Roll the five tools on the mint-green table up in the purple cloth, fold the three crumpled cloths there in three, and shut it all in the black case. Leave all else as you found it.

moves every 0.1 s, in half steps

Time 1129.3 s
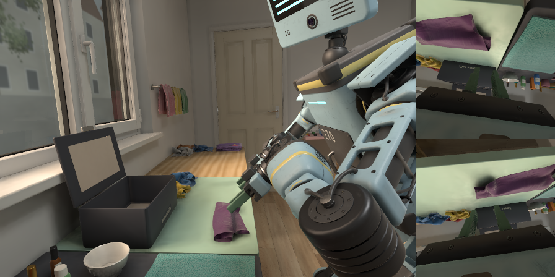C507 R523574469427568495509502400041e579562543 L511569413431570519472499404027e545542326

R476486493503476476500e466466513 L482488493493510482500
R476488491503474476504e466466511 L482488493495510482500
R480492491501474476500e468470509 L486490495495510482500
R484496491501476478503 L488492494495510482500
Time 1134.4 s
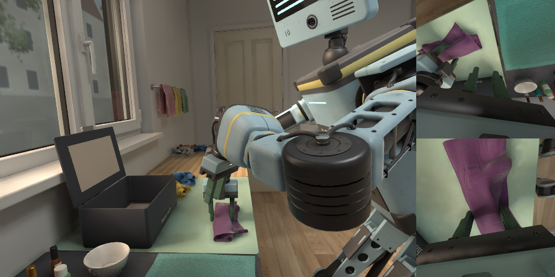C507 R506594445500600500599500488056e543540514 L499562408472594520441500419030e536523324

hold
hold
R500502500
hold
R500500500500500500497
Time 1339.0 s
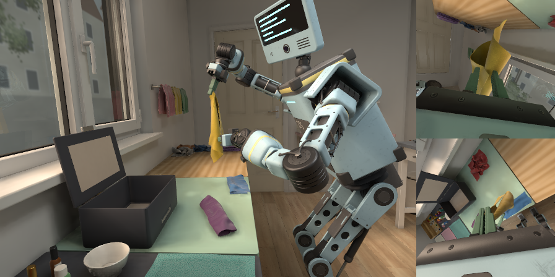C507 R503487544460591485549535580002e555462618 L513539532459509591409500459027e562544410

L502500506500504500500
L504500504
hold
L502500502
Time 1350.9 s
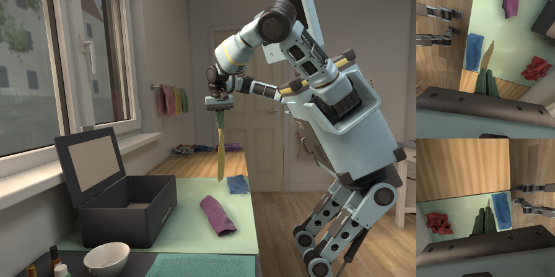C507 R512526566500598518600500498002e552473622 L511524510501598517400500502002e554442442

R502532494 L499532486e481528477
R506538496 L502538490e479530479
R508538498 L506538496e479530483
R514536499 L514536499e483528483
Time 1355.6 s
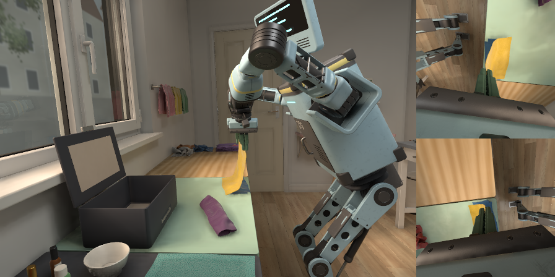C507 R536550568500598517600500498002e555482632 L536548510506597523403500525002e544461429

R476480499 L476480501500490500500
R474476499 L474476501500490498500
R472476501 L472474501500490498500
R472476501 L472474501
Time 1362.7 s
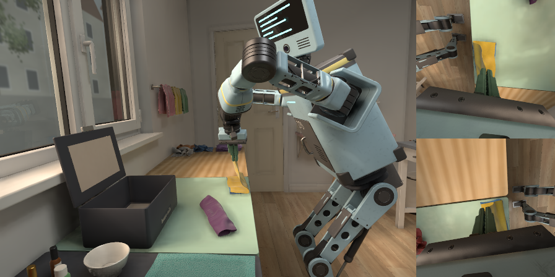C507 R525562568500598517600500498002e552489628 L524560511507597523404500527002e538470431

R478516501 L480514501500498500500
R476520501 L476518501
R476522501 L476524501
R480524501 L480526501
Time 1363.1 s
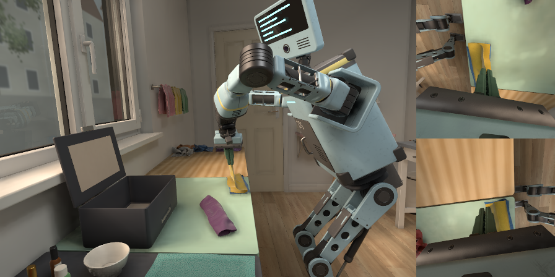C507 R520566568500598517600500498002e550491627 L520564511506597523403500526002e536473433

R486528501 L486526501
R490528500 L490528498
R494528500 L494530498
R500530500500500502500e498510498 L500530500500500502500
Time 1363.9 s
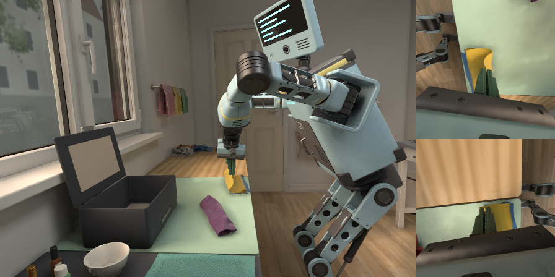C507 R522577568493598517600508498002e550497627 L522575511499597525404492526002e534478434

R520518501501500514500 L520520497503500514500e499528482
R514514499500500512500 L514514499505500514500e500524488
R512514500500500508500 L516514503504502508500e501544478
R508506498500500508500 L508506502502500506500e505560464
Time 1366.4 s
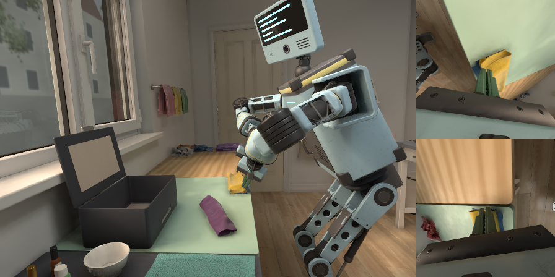C507 R533588568455587518589546498002e550507626 L533589510475583549420453537002e547519410

hold
L500500500
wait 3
R500500498 L500500498
R500500496 L498500496500500502500e510508494
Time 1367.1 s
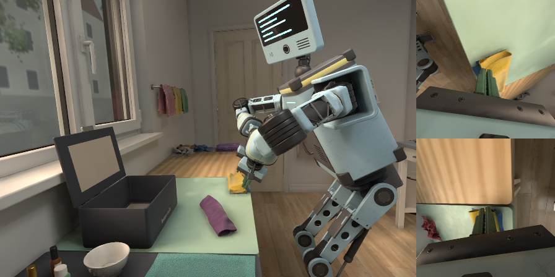C507 R534589568454587518588547498002e549507626 L534589510474583550420453537002e547519410

R500500494 L498500492e516512487
R500500490 L498500488e516510487
R500502490 L498500488e515508485
R498500490 L498500488e516508487
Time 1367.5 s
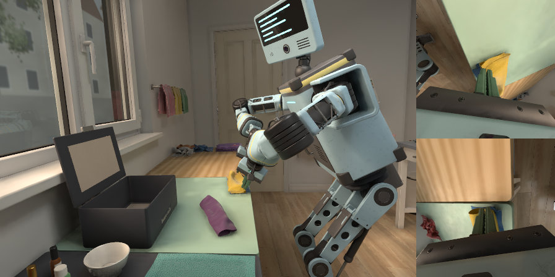C507 R534589566454587519588547498002e549507624 L533589508474583550420453537002e551521407

R498500494 L500500492e512508492
R500500496 L500500494e510508494
R500500498
hold
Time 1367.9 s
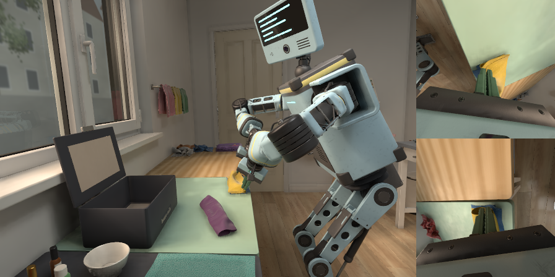C507 R533589565454587518588547498002e548508623 L533589507474583550420453537002e553523405

hold
R500500500500500500510 L500500500500500500510
R500500500500500500509 L500500500500500500509
hold
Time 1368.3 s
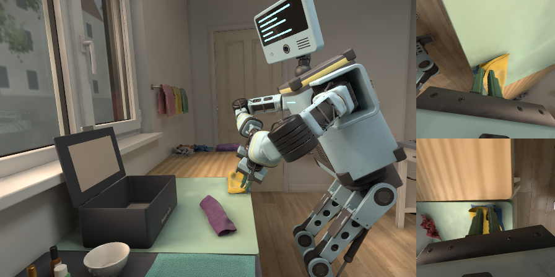C507 R533589565454587518588547498012e548508623 L533589507474583550420453537011e553523405

hold
hold
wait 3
R504494500500500498500 L504496500500500498500
R506488502500500498503 L508490498498500498503e506504496
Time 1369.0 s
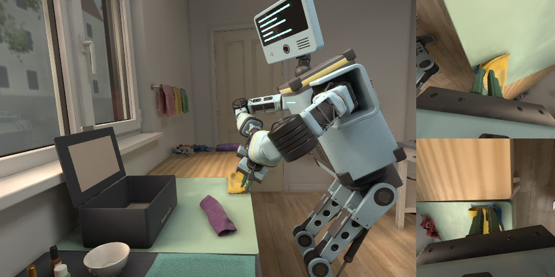C507 R534588565455587518589546498012e548507623 L533589507474583549420453537011e553523405

R510482502500500496500 L510482494498500496500e510502494
R510478504500500494500 L512480492498500494505e508496490
R508474504500500492500 L506476492502502490500
R504474506500500490505 L504472494505504486500
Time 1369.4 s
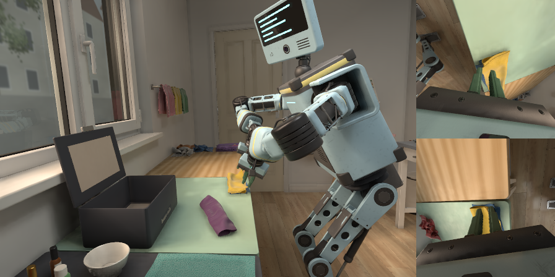C507 R536583566459589518591542498019e549504625 L535584505480584550418458538017e554521403

R500474504500500488500e504468510 L500470492507504484500
R502476504499500486500 L500472490507504482505
R500476504500500488500 L496476492507506484500
R498480504500500490503 L494478494507506486500
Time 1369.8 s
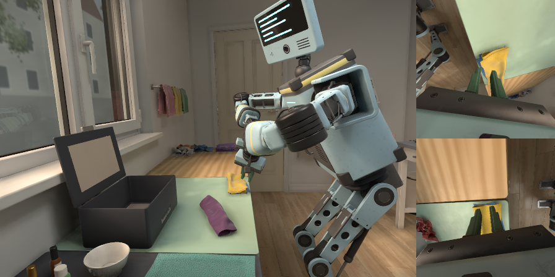C507 R536578566467593518594534498022e550498628 L535578503492583555414466539022e556516400

R498486504500500492500 L494482496506504490500
R498490502 L496488496504502494500
L498494498502500496500
hold
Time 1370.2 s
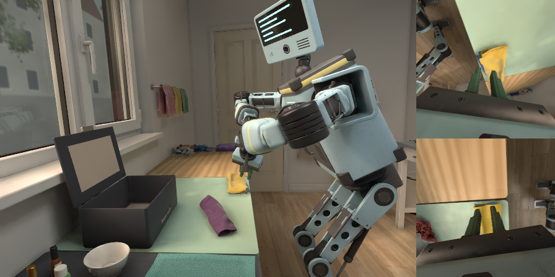C507 R536576567470594517595531498022e551496629 L534576503496582557413469539022e557514399

hold
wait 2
L500500502502502500500
L498498508504504500500
L499494514506504500500
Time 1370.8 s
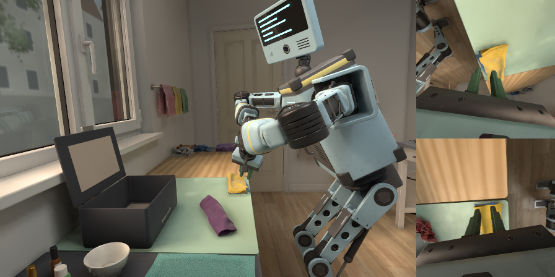C507 R536576567470594517595531498022e551496629 L534576503497582558414469540022e556514399

L497490520510506500500
L495486526514508499500e490496508
L493482532518510499500
L489476538520510501500
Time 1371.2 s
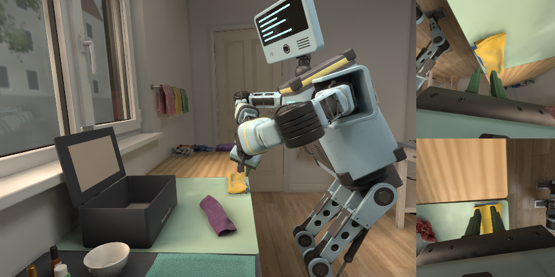C507 R536576567470594517595531498022e551496629 L533573509501576566416465542022e554514401

L486472543522510503500
L480468547526508503500e485504515
L472462549530506505500e483502517
L462456549532504509500e483504519
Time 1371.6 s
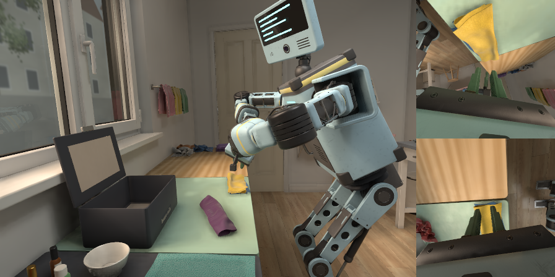C507 R536576567470594517595531498022e551496629 L529566519504562578420455539022e551515404

L454452550532500511500e483506519
L446448550533496515500e483508521
L436446546533492517500e481508523
L426444543533486519500e481508525
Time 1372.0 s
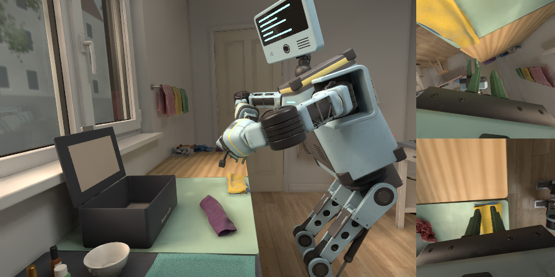C507 R536576567470594517595531498022e551496629 L517555530497541591424440525022e547517409

L413446535531480519500e481510527
L405448530527474521500e483510525
L399456520523470521500e481510529
L392460512517466521500
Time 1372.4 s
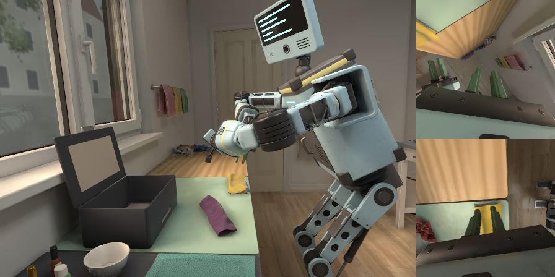C507 R536576567470594517595531498022e551496629 L497544536476520595432426499022e543518415

L388472502511462520500
L390480494505460518500e483510531
L391492484499458514500e485512531
L397506478490458508500e485510531
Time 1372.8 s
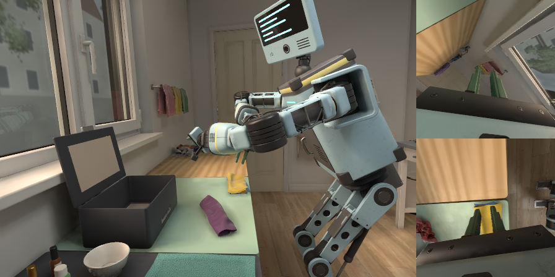C507 R536576567470594517595531498022e551496629 L476539536451512587444420480022e539520422

L407518473484460505500e485510531
L417530471480462501500e485508533
L427538469476466495500e487508532
L441542468474470491500e489508530
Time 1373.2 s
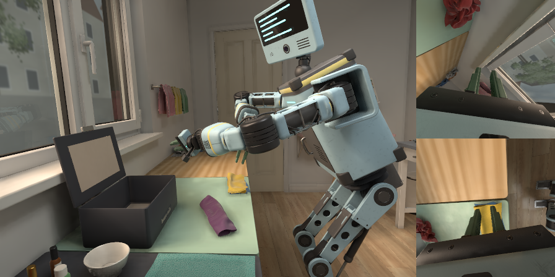C507 R536576567470594517595531498022e551496629 L455545529427522565453415475022e536522429

L453552470472476487500e489508528
L465554473471480483500e489508530
L477554477471486481500e491506526
L489554480473490481500e493506524
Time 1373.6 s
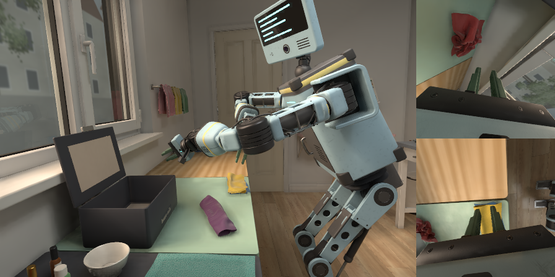C507 R536576567470594517595531498022e551496629 L447555524422540548447417484022e534524435

L497554484475494479500e493506524
L504548488477498479500e495504522
L508544492479502479500e495504520
L512538494481502481500e495504518
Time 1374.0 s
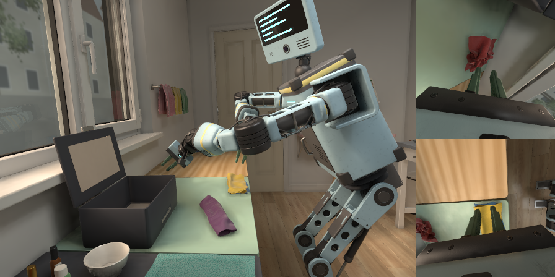C507 R536576567470594517595531498022e551496629 L447566521428559537435424497022e533525439

L514532497485504483500e497504516
L512524500489504484500e499502514
L512520500492504488500
L510516500494504490500
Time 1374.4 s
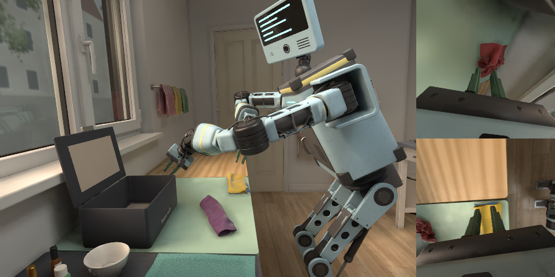C507 R536576567470594517595531498022e551496629 L450573520438572532426433507022e532526442

L506510500496502494500
hold
hold
L500500500
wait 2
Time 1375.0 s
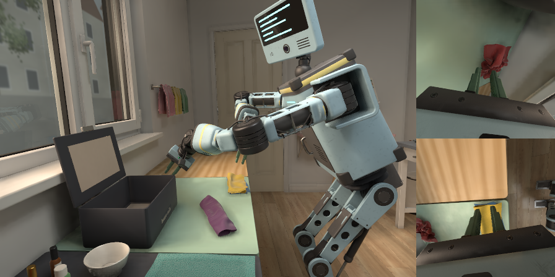C507 R536576567470594517595531498022e551496629 L451574520440574531424435509022e532525443

L492504502
L484510503500500500495
L476518505
L470522507500502500496
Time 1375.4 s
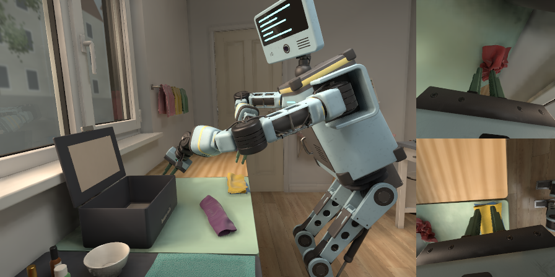C507 R536576567470594517595531498022e551496629 L448576521441574531424436509017e532526446

L468524507
L468526507500500500497
L468530507
L468530507
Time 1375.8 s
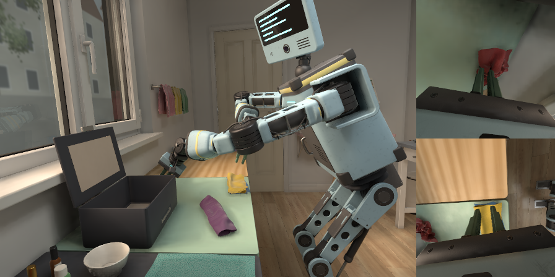C507 R536576567470594517595531498022e551496629 L441582522441574531424436509009e531528455

L470532507
L472532507500500500497
L474534503
L478530503502500500495
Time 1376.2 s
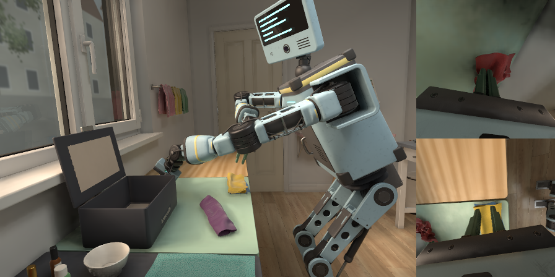C507 R536576567470594517595531498022e551496629 L435590524442575531423436510000e531529467

L484520503502500502500
L490512502
hold
hold
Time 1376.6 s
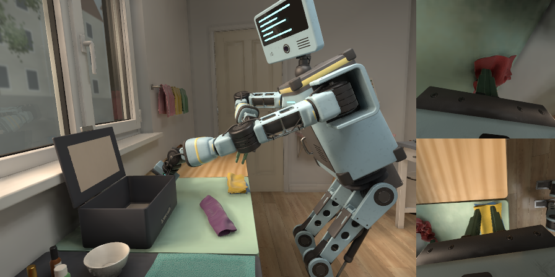C507 R536576567470594517595531498022e551496629 L433592524441575531424436509000e532530474

hold
L500502500
L500506500
L500510500
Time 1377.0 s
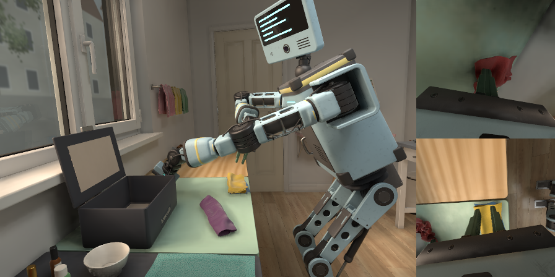C507 R536576567470594517595531498022e551496629 L433593524441574531424436509000e532530474

L500508500
L500506500
hold
L502504500
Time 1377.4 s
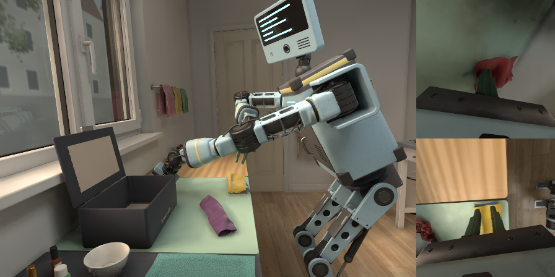C507 R536576567470594517595531498022e551496629 L433594524441574531424436509000e533530476

L504506500
L508506502500500498500
L516506501500500496500
L522506503
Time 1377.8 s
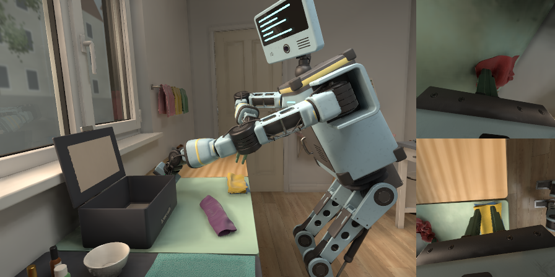C507 R536576567470594517595531498022e551496629 L435594524441575531423436509000e532531473

L530504503500500494500
L536506505
L542504508498500494500
L546504512498500492500
